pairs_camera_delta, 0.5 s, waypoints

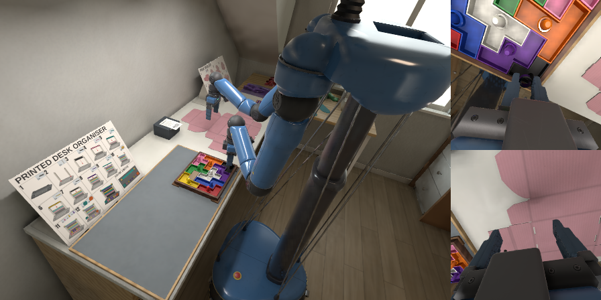R -80 -218 1458, -12 78 61, 39 -53 75, 94. L 21 56 1214, -13 78 61, 6 -60 79, 24. Base. Camera 869, 12 -78 -61

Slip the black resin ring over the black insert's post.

R: position x=+0 y=-1 z=+0 | L: position x=+12 y=-6 z=+13 rotation rx=+0.3 ry=+0.1 rz=-0.1 grip=-24 | base forward=+0 left=+1 turn_left=+0.0
